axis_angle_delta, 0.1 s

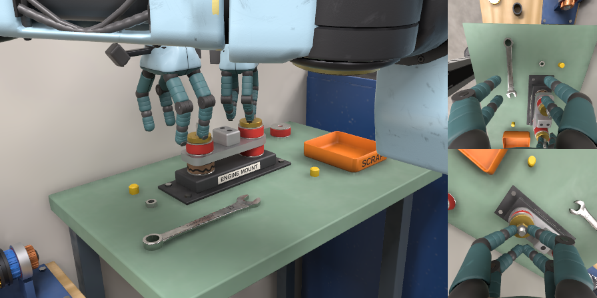R 507 -51 111, 0 0 -100, -63 78 0, 13, tips 18 -15 131, 19 14 130, -19 7 130, -19 -6 130. L 423 149 148, 1 0 -100, 100 1 1, 66, tips 19 41 131, 19 -41 131, -19 -41 131, -19 41 131. Base. Camera -119 495 346, 73 -59 -35, -64 -77 -4

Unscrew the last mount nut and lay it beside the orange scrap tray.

right position: -0.9 0.6 0.0; rotation: 0.00 0.00 1.00 33.0; gripper: 0.0; thumb: 0.0 0.5 -0.2; index: 0.0 -0.7 -0.3; middle: 0.0 -0.7 -0.3; ring: 0.0 0.7 -0.3
left position: 0.0 0.0 0.0; gripper: 6.6; thumb: 0.0 0.0 0.0; index: 0.0 0.0 0.0; middle: 0.0 0.0 0.0; ring: 0.0 -0.1 0.0
base: 0.0 0.0 0.0
